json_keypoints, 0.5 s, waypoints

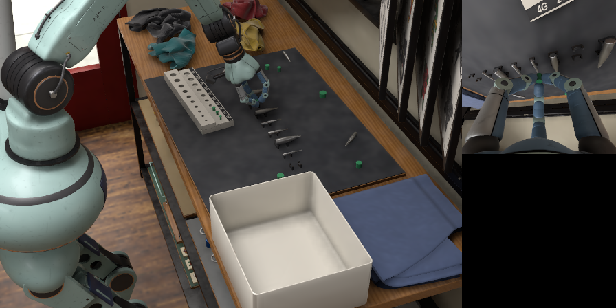R 538 146 91, 36 -13 -92, 72 67 19, 7, tips 0 -12 146, 11 7 146, -9 5 145. Base. Camera -39 -1324 1151, 25 74 -62, 94 -34 -3
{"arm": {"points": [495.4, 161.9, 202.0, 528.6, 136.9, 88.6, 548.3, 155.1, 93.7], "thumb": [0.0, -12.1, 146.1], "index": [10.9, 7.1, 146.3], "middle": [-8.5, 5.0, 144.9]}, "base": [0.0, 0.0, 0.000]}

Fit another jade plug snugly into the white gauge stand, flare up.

{"arm": {"points": [415.4, 247.0, 186.5, 448.5, 224.5, 72.9, 463.3, 237.5, 76.4], "thumb": [0.0, -9.6, 145.1], "index": [7.9, 4.9, 145.0], "middle": [-8.7, 5.1, 144.8]}}
